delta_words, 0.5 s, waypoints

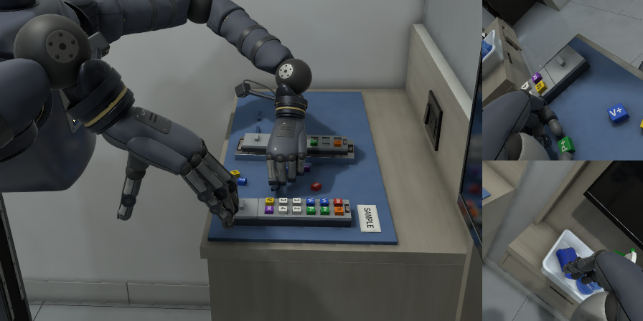R -86 383 612, 0 100 0, 100 0 0, 96, tips 15 -12 123, 21 106 124, 4 106 125, -13 107 122, -28 104 102. L 55 631 1086, -1 100 -4, 20 4 98, 11, tips 18 -28 106, 18 -65 108, 7 -44 74, -10 -41 66, -22 -39 60. Base. Camera 643, -1 47 89, 100 3 0

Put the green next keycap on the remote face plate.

R right 1 away 1 L right 1 up 1 near 1 cw 1 close 8t500495500i501507500m500500500r500500500l500500498 B500500500
